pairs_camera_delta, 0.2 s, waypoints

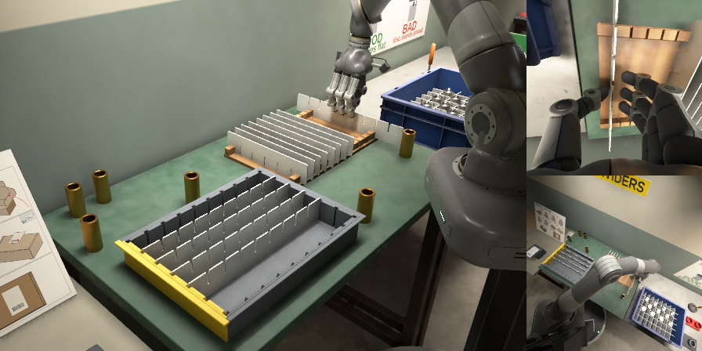R 250 -203 1491, -11 91 41, -66 24 -71, 19, tips 0 -23 176, 30 20 178, 0 20 178, -30 20 178. Base. Camera 1501, 2 -86 -51

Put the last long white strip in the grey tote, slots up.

position x=+1 y=+4 z=+3 rotation rx=+0.1 ry=+0.0 rz=+0.0 grip=-1 thumb thumb_x=+0 thumb_y=+0 thumb_z=+0 index index_x=+0 index_y=+0 index_z=+0 middle middle_x=+0 middle_y=+0 middle_z=+0 ring ring_x=+0 ring_y=+0 ring_z=+0 | base forward=+0 left=+0 turn_left=+0.0
